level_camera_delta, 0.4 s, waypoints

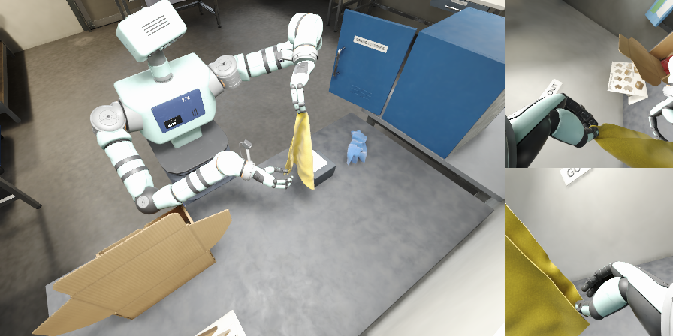R 65 673 480, 86 34 37, 40 0 -92, 16, tips 13 25 104, 18 54 105, 4 54 105. L 96 441 526, 13 91 -39, 30 34 89, 0, tips 12 -35 103, 17 -45 105, 4 -46 104. Base. Camera 925, -6 79 61, 100 7 0

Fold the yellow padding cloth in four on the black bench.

R502500496500500500499t500501500m500500500 L500500500500500500501t502495498i500505498m500500500 B500500500
